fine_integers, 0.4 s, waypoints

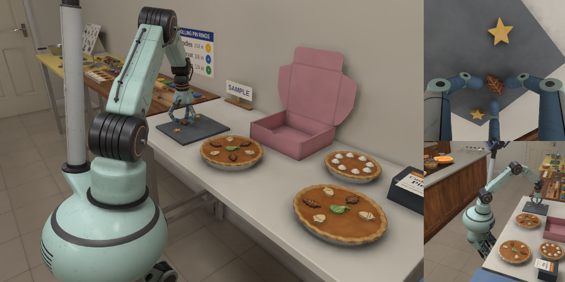R 407 376 26, 1 0 -100, -18 98 0, 43, tips 0 -30 132, 26 15 133, -26 15 132. Base. Camera -281 -710 564, 55 71 -45, 79 -62 -1
40676,37577,2611,-2840,31193,-14,4346,0,-2997,13249,2576,1461,13279,-2573,1462,13236,0,0,0

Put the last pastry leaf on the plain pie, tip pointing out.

40779,37673,2134,-2979,31186,137,4344,0,-3013,13252,2537,1430,13269,-2531,1432,13224,-4,-2,0
